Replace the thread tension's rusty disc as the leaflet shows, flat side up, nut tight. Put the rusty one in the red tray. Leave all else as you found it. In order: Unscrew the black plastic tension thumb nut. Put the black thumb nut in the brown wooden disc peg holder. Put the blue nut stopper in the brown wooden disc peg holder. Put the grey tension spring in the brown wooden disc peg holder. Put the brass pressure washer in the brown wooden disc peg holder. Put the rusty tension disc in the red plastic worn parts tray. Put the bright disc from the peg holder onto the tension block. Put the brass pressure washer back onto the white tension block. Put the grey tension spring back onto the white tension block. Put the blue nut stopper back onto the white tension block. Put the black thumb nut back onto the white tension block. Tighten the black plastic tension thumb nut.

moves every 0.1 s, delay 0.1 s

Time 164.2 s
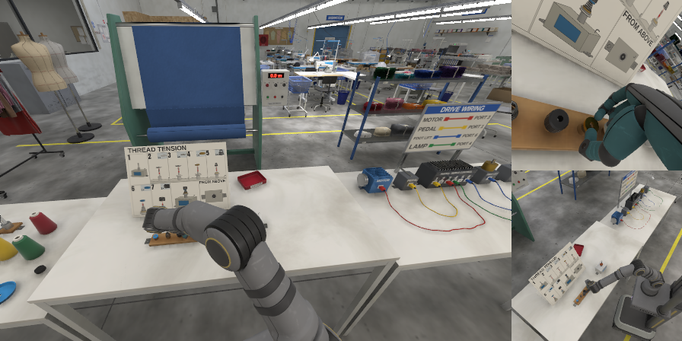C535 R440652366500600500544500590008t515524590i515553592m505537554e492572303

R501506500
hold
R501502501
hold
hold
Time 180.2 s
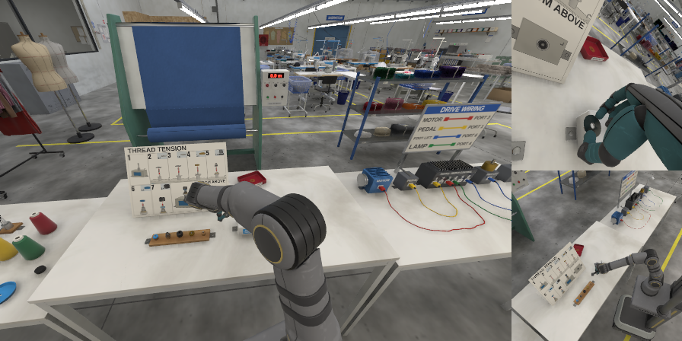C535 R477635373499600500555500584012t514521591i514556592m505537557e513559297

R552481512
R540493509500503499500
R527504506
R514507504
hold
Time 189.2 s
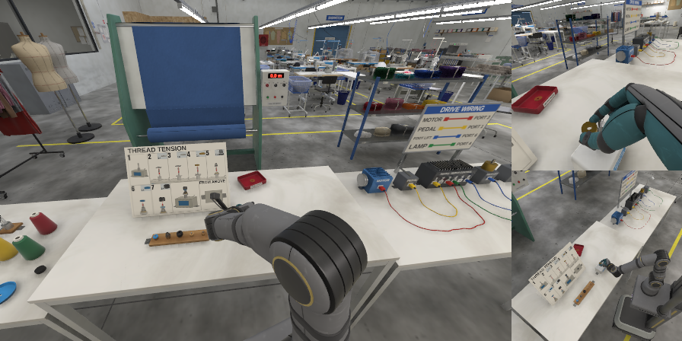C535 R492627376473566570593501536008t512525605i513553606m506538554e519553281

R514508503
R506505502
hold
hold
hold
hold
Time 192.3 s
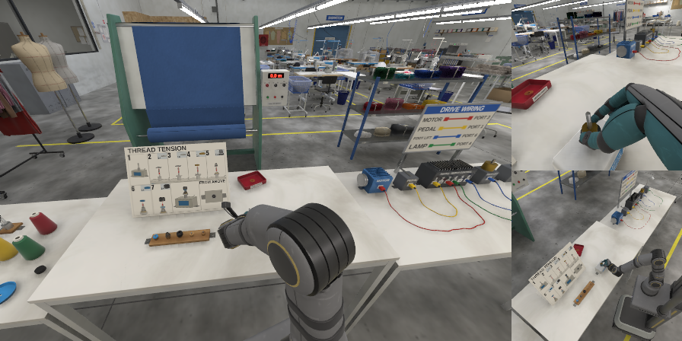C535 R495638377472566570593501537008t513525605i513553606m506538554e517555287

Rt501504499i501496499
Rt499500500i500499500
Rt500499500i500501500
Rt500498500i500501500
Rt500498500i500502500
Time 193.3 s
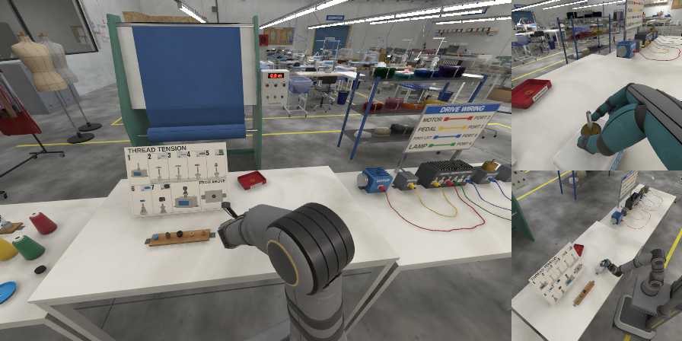C535 R495638377472566570593501537016t512520605i513559606m506537557e517555287

Rm500500504
hold
R502496497
R504490492
R501484486
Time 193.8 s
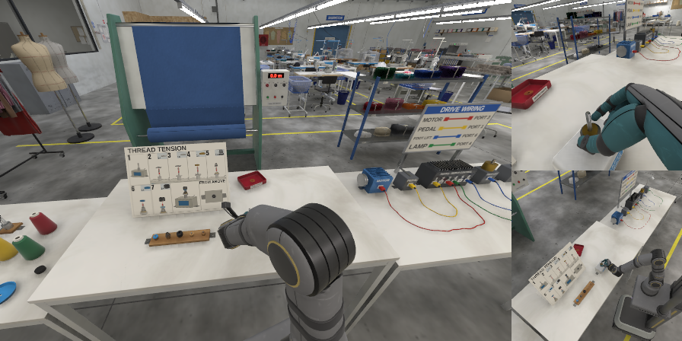C535 R495638376472566570593501537015t512520605i513559605m506536562e517555287

R494482481
R479486480500501500500
R460495483
R446504486
R438510488
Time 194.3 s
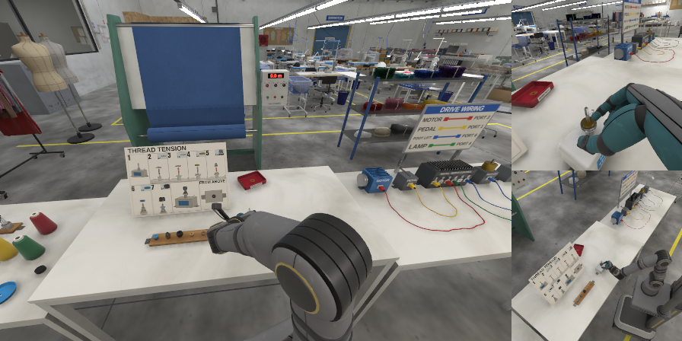C535 R485633369473566570593500536015t512520605i513559605m506536562e517554283

R435511488500501500500
R434511488
R434512488
R435512488
R435512488501500501500
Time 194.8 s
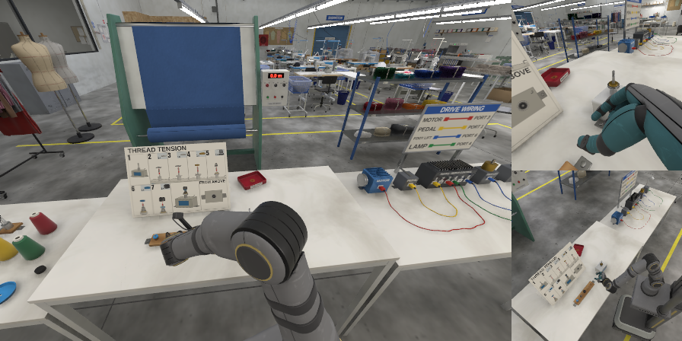C535 R458637363474566570594500535015t512520605i513559605m506536562e502561294

R435511488
R435511488
R435511488
R440513491501500500500
R447515496
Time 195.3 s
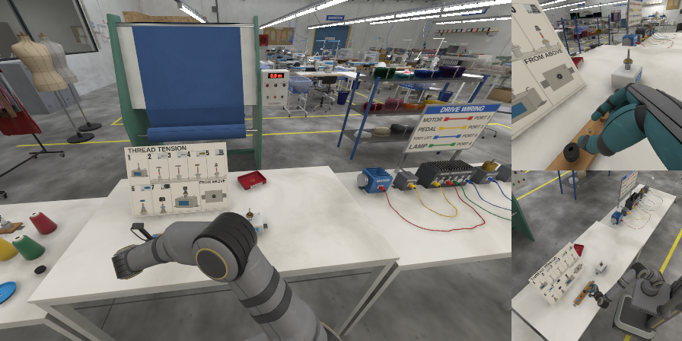C535 R430642359474565571594500534015t512520605i513559605m506536562e485576299

R460517503
R475517509500500501500
R486516512
R493515514
R496512511
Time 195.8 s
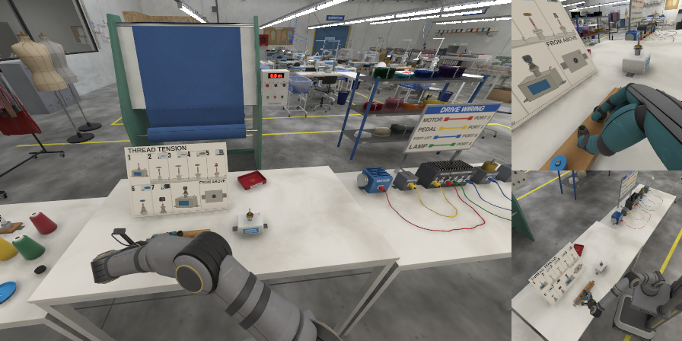C535 R419649361475565571594500533015t512520605i513559605m506536562e476587300

hold
hold
hold
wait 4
R502499500
hold
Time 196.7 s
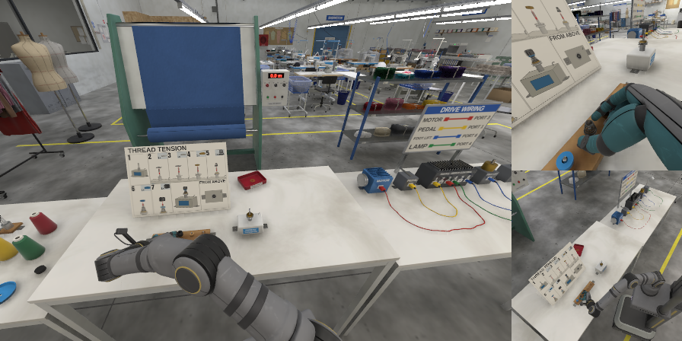C535 R418651363474565571594501534015t512520605i513559605m506536562e475590301

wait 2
Rt500504499i500498500
Rt500507499i500496500
Rt500506500
Ri500496500
Rt500503500i500496500
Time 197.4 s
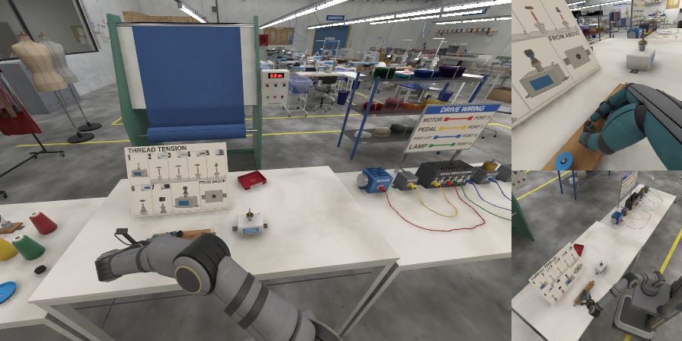C535 R418651363474565571594501534009t513525604i513556605m506536562e475590301

Rt500505500i500496500
Ri500496500
Rt500501500i500499500
Rt501505498i501495498m500500499
Ri501494498m500500497
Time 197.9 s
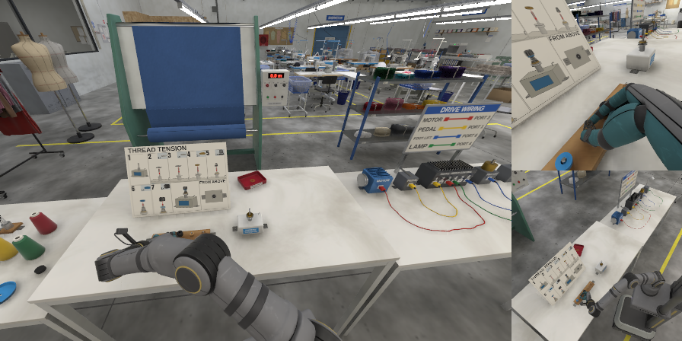C535 R418651363474565571594501534004t513528605i513553606m506536562e475590301

R500499501t500507498i501493498
R501495501m500500497
R501491501t500507498m500500497
R501487500
R502483500m500500497
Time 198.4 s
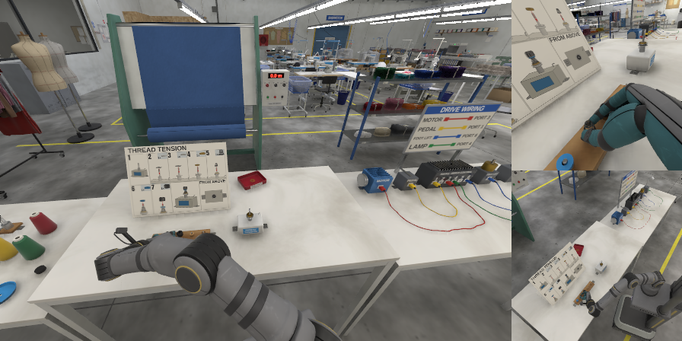C535 R418650363474565571594500534003t512529604i513552605m506536557e476589301

R508480502t501507498i501493498
R517478504
R532479506
R545481508m500501499
R556482510500500500500
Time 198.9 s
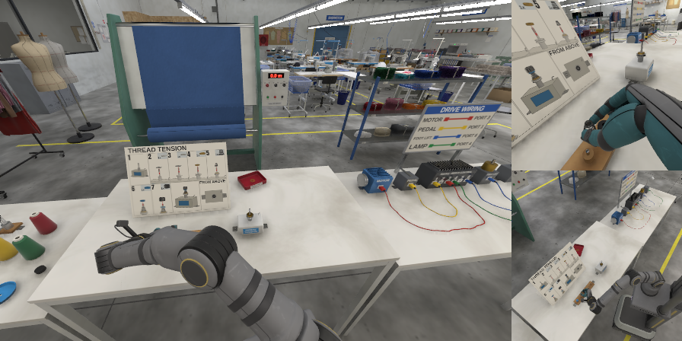C535 R423642364474565571594501534003t513529604i513552605m506536555e480582301

R562483511e540459490
R565484512500500500500
R566484512500500499500
R566484512
R566484512500500499500
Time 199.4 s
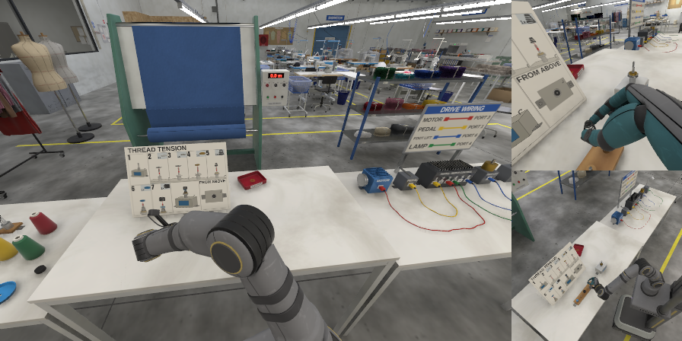C535 R447635368473565571594501535003t513529604i513552605m506537554e497565297

R565484511
R565484512500499500500
R565484512
R564485511
R559487510
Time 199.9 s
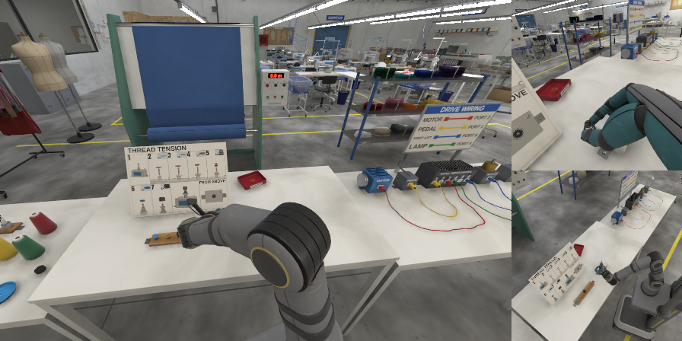C535 R474629373472564571593500536003t513529604i513552605m506537554e513555287

R551492509
R538501507
R525508505
R513509503
hold
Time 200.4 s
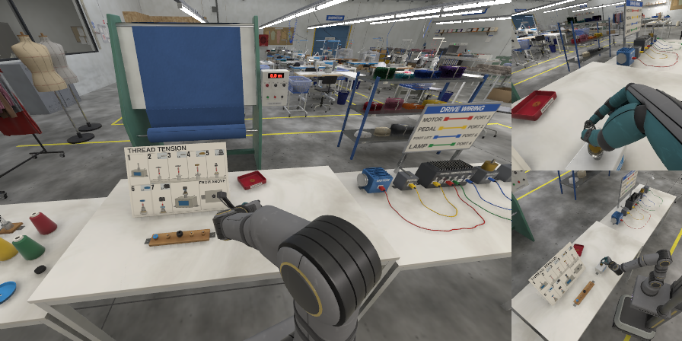C535 R495627376472564571593500536003t513529604i513552605m506537554e520553280

hold
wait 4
R500501501
hold
hold
R500500501
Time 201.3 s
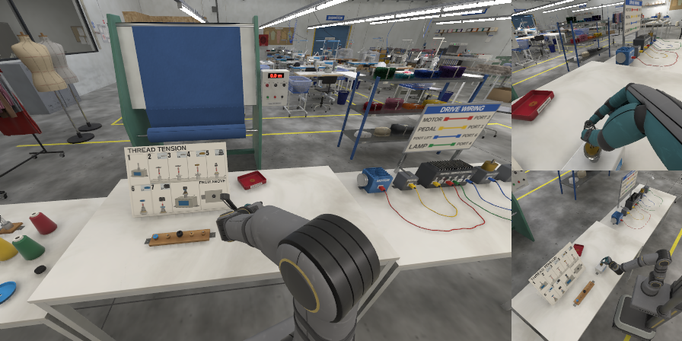C535 R495628376472565571593500536003t513529604i513552605m506537554e520553281

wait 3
R499501500
R499502500
R499503501
R500504501
R501504501
R501505500
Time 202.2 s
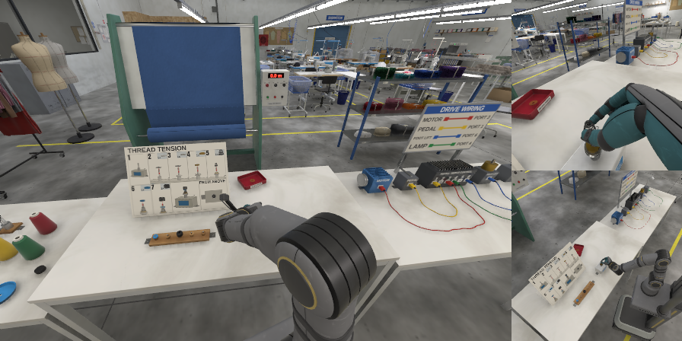C535 R495629376472565571593500536003t513529604i513552605m506537554e520553282

R501506500
R500508500
R500509501
R500511501
R501511501
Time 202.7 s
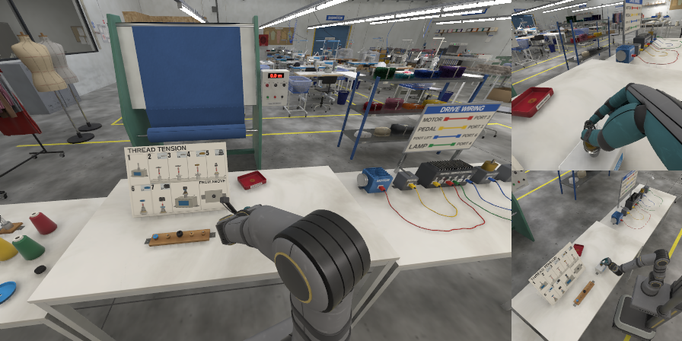C535 R495632376472564571593500536003t513529604i513552605m506537554e519553283

R501511500
R501511500
R500508500
R500504501
hold
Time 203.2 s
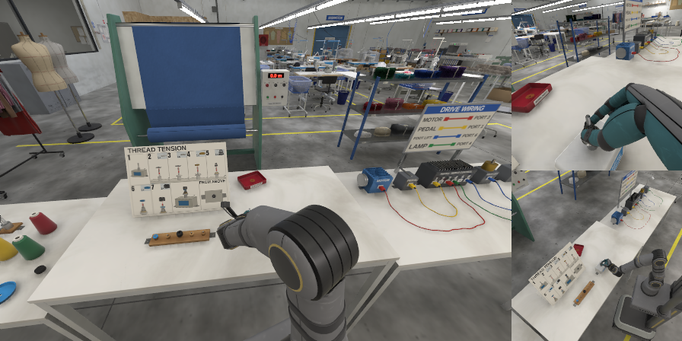C535 R495637376472564571593500536003t513529604i513552605m506537554e517554286

hold
Rt501505499i501495499
Rt500502500i500498500
Rt500499500i500501500
Rt500499500i500501500
Rt500498500i500502500
Rt500498500i500502500
Rt500493500i500505500m500500501
Rm500499504
Rm499499506
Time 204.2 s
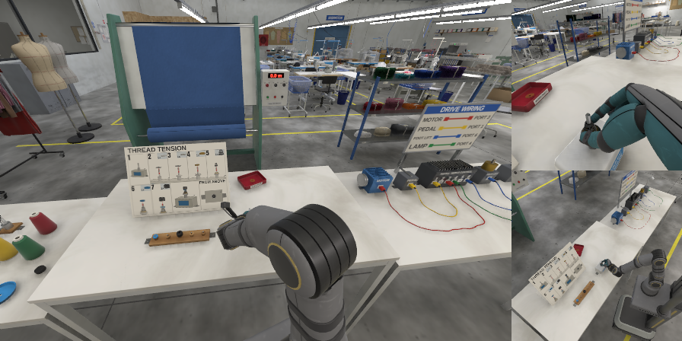C535 R495637376472565571593500536009t513525605i513556605m506537554e517554286

Rm499500505
R501499500m500500504
R503494495m500500502
R503488489m500500502
R498483483
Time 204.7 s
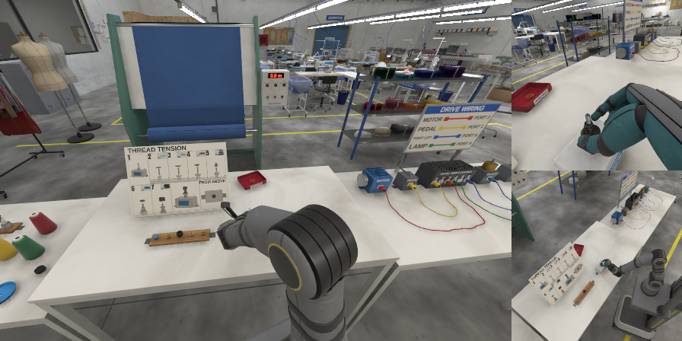C535 R495636376472565571593500536015t513520605i513559605m505536561e518554286

R488483479500499500500
R470490481
R453500485
R441507488
R436511489
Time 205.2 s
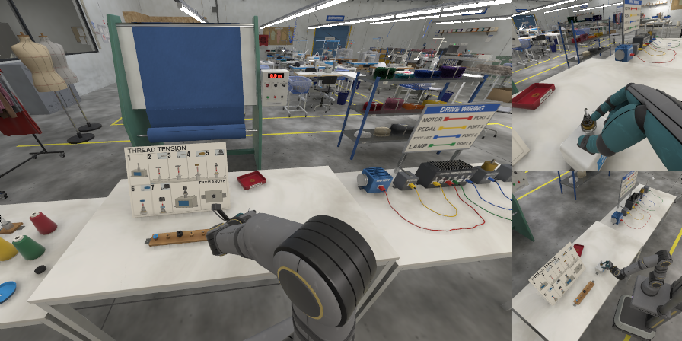C535 R485631368472564571593500537015t513520605i513559605m505536562e516554283

R435512489
R435512489
R435512489
R435512489500499500500
R435512489
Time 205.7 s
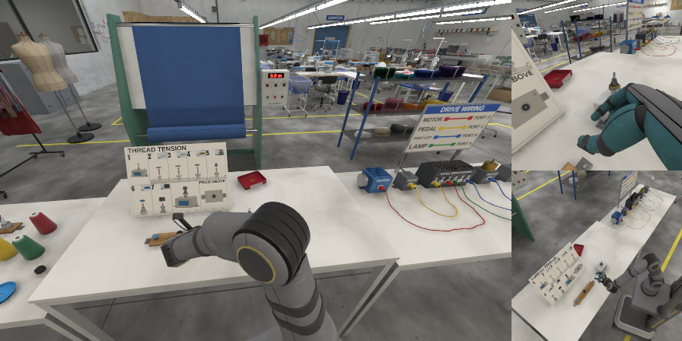C535 R460636364472565571593500537015t513520605i513559605m505536562e505559292

R435512489
R435511489500499501500
R436511489
R436511489501498501500
R438512490
